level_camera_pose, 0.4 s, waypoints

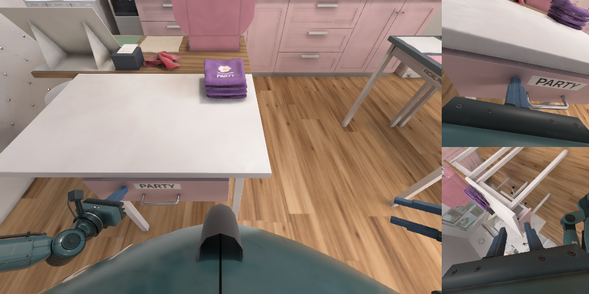R 404 425 178, -70 43 57, -1 79 -61, 37. L -312 556 301, 16 41 90, 99 -6 -15, 0. Base. Head 0 49. Camera 1290, 0 75 66, 100 0 0
R601606294430543557499579439037 L422639325516541590599494485000 B500500500 E500500

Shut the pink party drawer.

L422639327516540590599494485000
